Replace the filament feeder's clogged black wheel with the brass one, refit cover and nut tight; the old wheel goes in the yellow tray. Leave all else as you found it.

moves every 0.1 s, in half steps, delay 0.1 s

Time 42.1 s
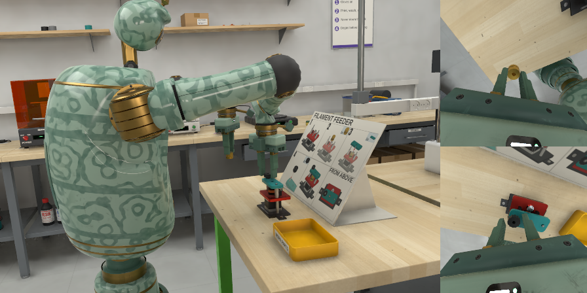C511 R531578528499600500566501425036e531502458 L505569577501600500455500411025e456508631

hold
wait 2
R499498498500546500500
R499498498500592500500
R500500500500608500500
R498500501502610499500e504518495
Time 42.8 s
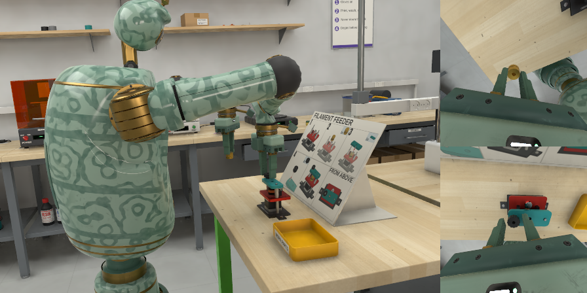C511 R531578528499600500537501407036e532503458 L505569577501600500455500411025e456508631

R497500499502612499500
R499500498500612500500
R500500500500610500500
R500498500500610500500
R499498498500610500500
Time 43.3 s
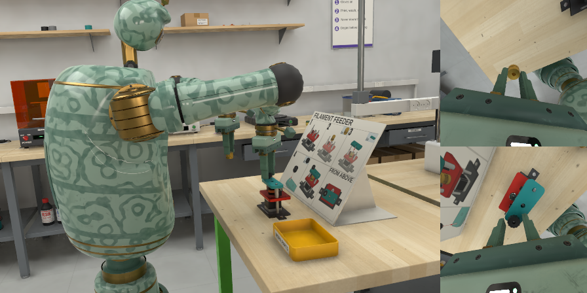C511 R531579528499600500439500421036e533507457 L505569577501600500455500411025e456508631

R499500498500610500500
R498500501502610499500
R497500499500612500500e503526493
R497498499500612500500
R500500500500610500500
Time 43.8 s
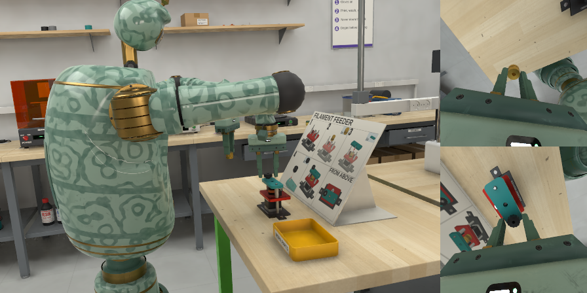C511 R531578528499600500403499524036e533513456 L505569577501600500455500411025e456508631

R500500500500608500500
R499500498500610500500
R497500499500610500500
R497500499500612500500
R500498500500612500500
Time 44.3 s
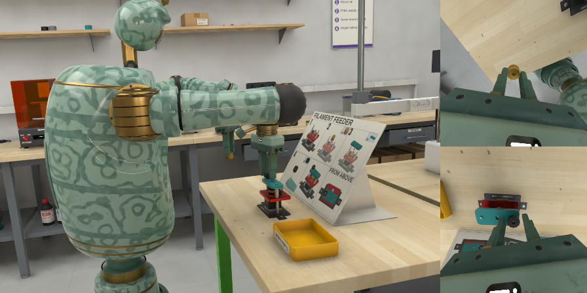C511 R531578528499600501461499592036e533518455 L505569577501600500455500411025e456508631

R500500500500610500500e498530501
R499500498500610500500
R497500499500612500500
R497500499499610498500
R498500501498610501500
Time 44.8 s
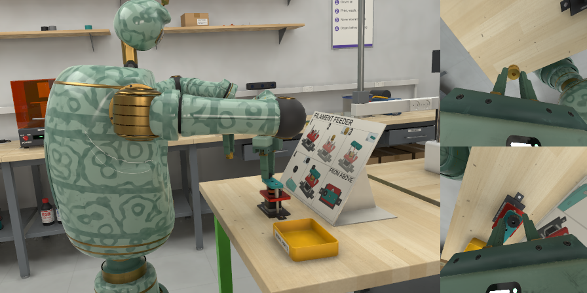C511 R531578528499600501560499580036e533525455 L505569577501600500455500411025e456508631

R500498500500610500500
R499500498500604500500
R497500499500566500500
hold
hold
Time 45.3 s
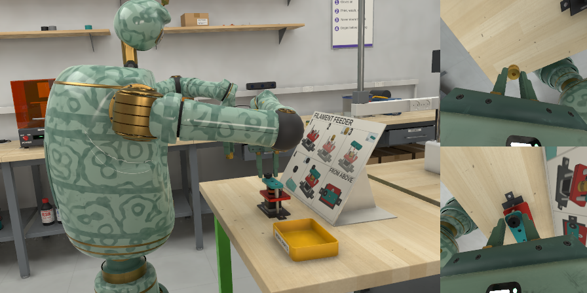C511 R531578528499600501600501502036e532531455 L505569577501600500455500411025e456508631

R499500498500498500464
hold
R499498498500500500500
R497498499
hold
hold
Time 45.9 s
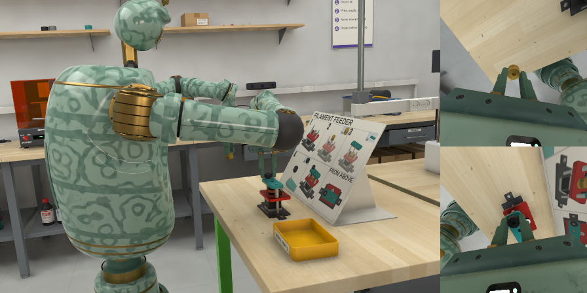C511 R531578528500600501600500501024e532531455 L505569577501600500455500411025e456508631

R497498499500454500500
R497498499500408500500e504480500
R497498499500388500500
R499498498500388500500
R500498500500390500500
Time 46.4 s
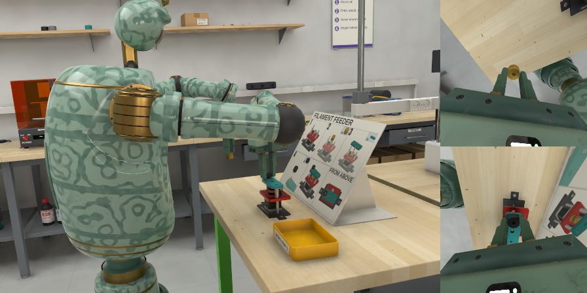C511 R531578528499600501579500562024e533528455 L505569577501600500455500411025e456508631

R500498500499392498500
R500498500499390498500
R500498500499388498500
R500498500499390498500
R500498500499390498500
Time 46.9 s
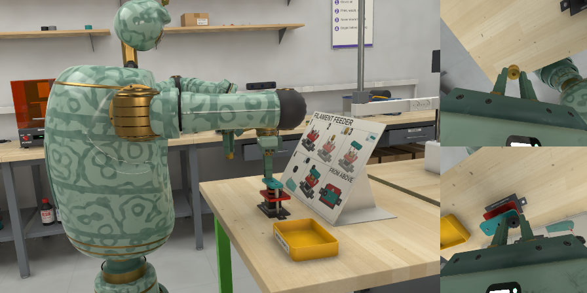C511 R531578528499600501487499599024e533520455 L505569577501600500455500411025e456508631

R500498500500390500500
R500498500500390500500
R500498500502388499500e499484503
R501498502502388499500
R501498502502388499500
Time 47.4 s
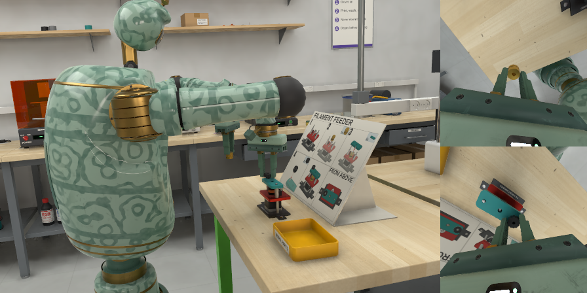C511 R531579528499600500408499539024e533513455 L505569577501600500455500411025e456508631

R499498503502390499500
R499498503502390499500
R498498501502388499500
R498498501500390500500
R498498501500388500500
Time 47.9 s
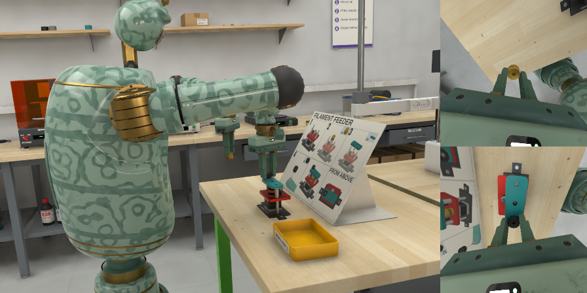C511 R531579528499600500427500432024e533507457 L505569577501600500455500411025e456508631

R498498501502390499500
R498498501500390500500
R498498501500390500500
R498498501502388499500
R498498501500388500500
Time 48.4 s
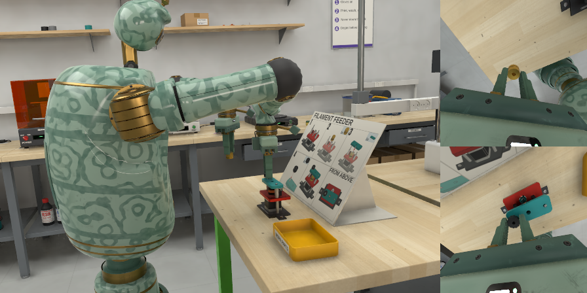C511 R531579528499600500511500401024e532504458 L505569577501600500455500411025e456508631

R498498501500396500512
R500498500502436499500
R500498500500476500500
hold
hold
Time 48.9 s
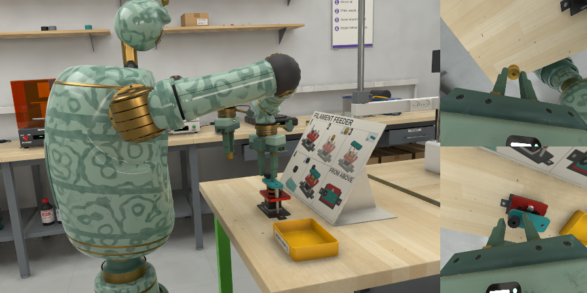C511 R531578528499600500566501425036e531501458 L505569577501600500455500411025e456508631

hold
R499500498500546500500
R499500498500592500500e505518492
R499498498500608500500
R498500501500608500500
R498500501500608500500
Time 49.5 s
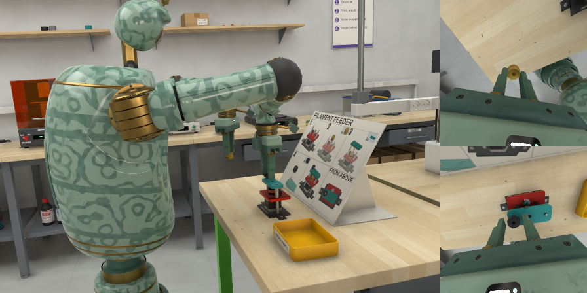C511 R531578528499600500518501402036e532504457 L505569577501600500455500411025e456508631

R497498499500608500500
R499500498502608499500
R499500498502610499500
R500498500500610500500
R500500500500608500500
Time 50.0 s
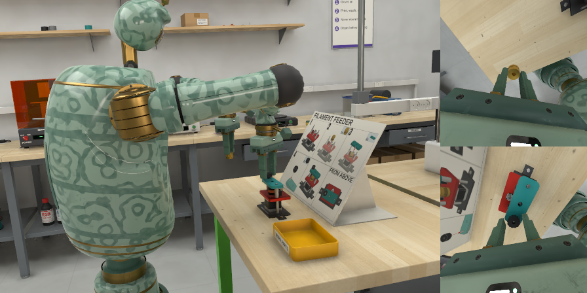C511 R531578528500600501426500433036e533507456 L505569577501600500455500411025e456508631

R500500500500606500500
R497500499500608500500
R497500499500610500500
R497498499500610500500
R499498498500610500500e502528496
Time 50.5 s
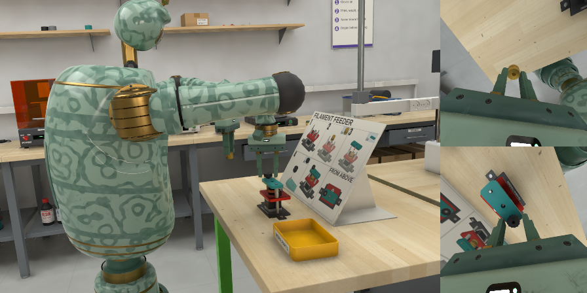C511 R531578528499600500404499528036e533512456 L505569577501600500455500411025e456508631

R500500500500608500500
R500502500500606500500
R500500500500608500500
R497498499500610500500
R497500499500608500500
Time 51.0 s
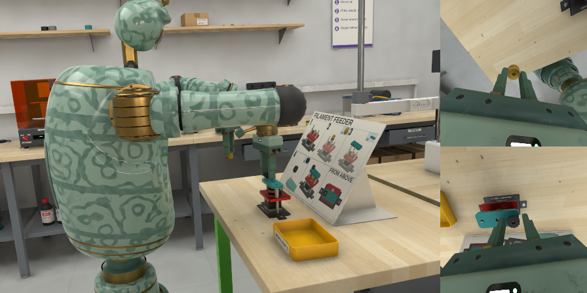C511 R531578528499600501474499597036e534518455 L505569577501600500455500411025e456508631

R499500498499608498500
R499500498500610500500
R498498501500606500500
R500500500500606500500
R500500500500608500500
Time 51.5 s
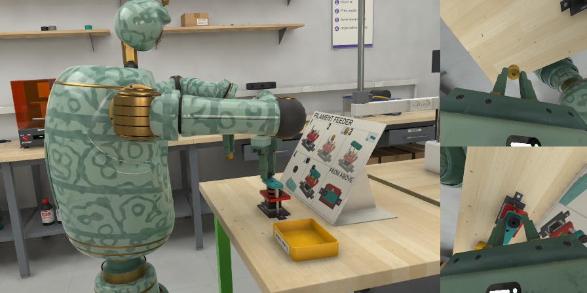C511 R531578528499600501569500572036e533525455 L505569577501600500455500411025e456508631

R499500498500600500500e495532503
R497500499500564500500
hold
hold
R500500500500500500464
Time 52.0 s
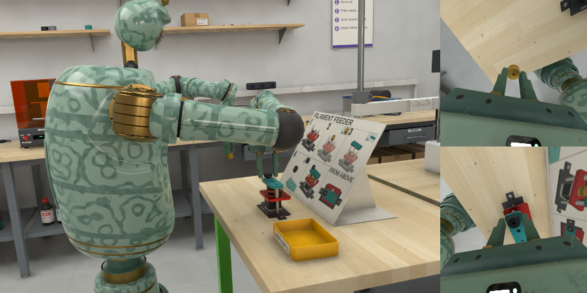C511 R531578528499600501599501512036e532531455 L505569577501600500455500411025e456508631

hold
hold
hold
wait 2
R499498498500454500500
R499498498500408500500
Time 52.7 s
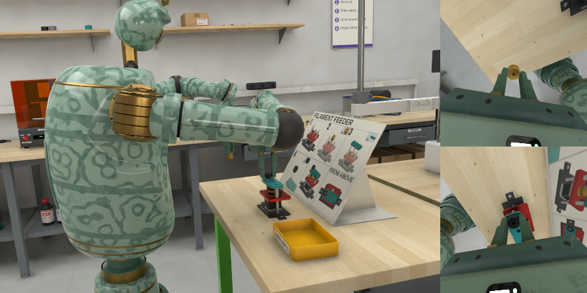C511 R531578528499600501599500516024e532531455 L505569577501600500455500411025e456508631

R499498498499394498500
R499498498499392498500
R500498500500390500500
R500498500500392500500
R500498500499392498500
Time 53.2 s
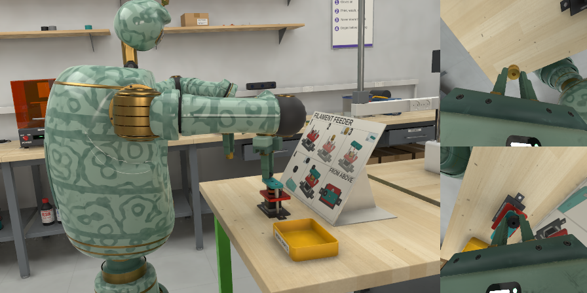C511 R531578528499600501530499595024e533522455 L505569577501600500455500411025e456508631

R500498500499392498500
R500498500500392500500
R500498500502392499500
R500498500501394497500
R501498502502392499500
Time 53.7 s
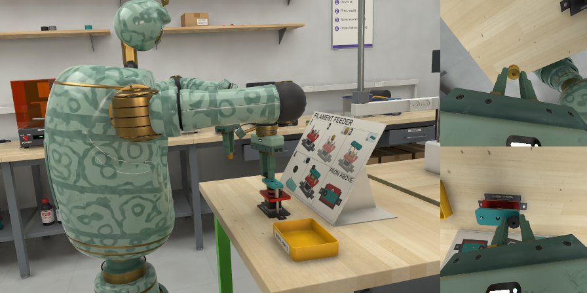C511 R531578528499600501442499582024e533516455 L505569577501600500455500411025e456508631

R501498502500392500500e499486506
R501498502502392499500
R501498502502392499500
R499498503502392499500
R499498503502392499500
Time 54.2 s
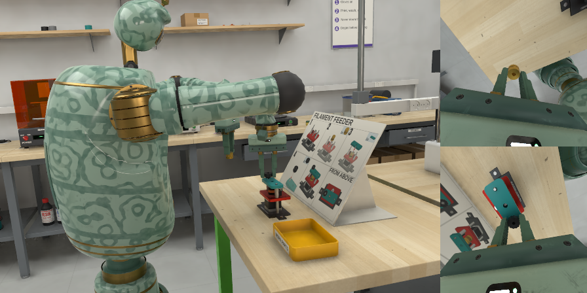C511 R531579528499600500400499494024e533511456 L505569577501600500455500411025e456508631

R499498503502392499500
R499498503502392499500
R498498501502392499500
R498498501502390499500
R498498501502390499500
